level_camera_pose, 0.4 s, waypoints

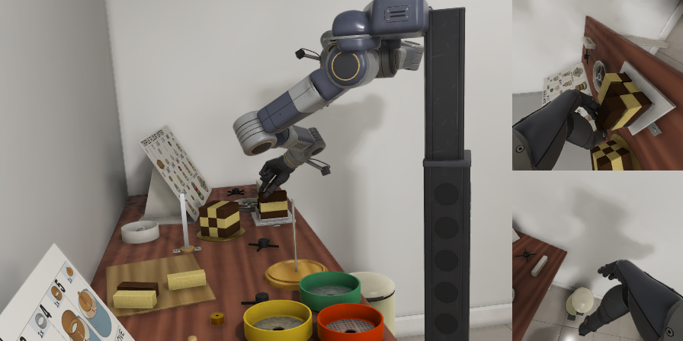R 217 169 1928, -13 99 -1, 7 2 100, 96, tips 15 -12 123, 21 106 124, 4 106 125, -13 107 122, -28 104 102. L 1 419 1686, -66 73 -18, 21 -6 -98, 24, tips 15 -28 124, 24 -67 125, 7 -67 125, -10 -41 59, -22 -41 54. Base. Camera 515, -1 20 98, 100 7 0
R554542732487599499507502600096t500500500i500500500m500500500r500500500l500500500 L500605671434573482521494402024t500500500i500500500m500500500r500500500l500500500 B500500500

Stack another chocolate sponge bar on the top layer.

R554542732487599499507501600096 L500601671434573482521494402037t500508500i500493500m500492500r500500502l500501501
